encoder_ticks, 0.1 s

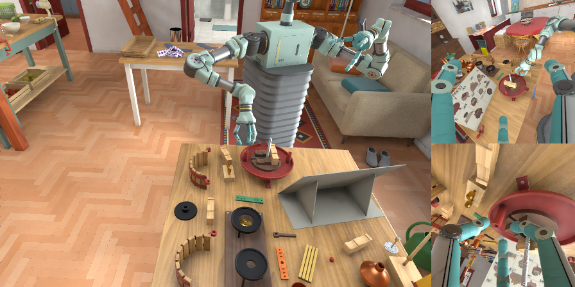R joints 75 75 -107 132 52 -77 17, 430 -376 139, 52 -11 -85, 19 98 -2, 40, tips 0 -35 147, 18 13 147, -23 13 147. L joints 64 39 -18 125 -105 89 -96, 424 76 541, 23 -92 -32, -90 -32 28, 142, tips 0 82 147, 71 -41 147, -71 -41 147. Torso joints 423. Base. Camera 1368 -900 940, -74 28 -61, 34 94 3
2903,2898,835,3545,2644,1177,2247,40,0,-35,147,18,13,147,-23,13,147,2773,2490,1844,3470,854,3058,955,142,0,82,147,71,-41,147,-71,-41,147,423,0,0,2048

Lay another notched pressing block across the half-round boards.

2839,3038,803,3544,2491,1388,2093,39,0,-35,147,18,13,146,-23,13,147,2773,2490,1843,3470,854,3058,956,142,0,82,147,71,-41,147,-71,-41,147,423,0,0,2048
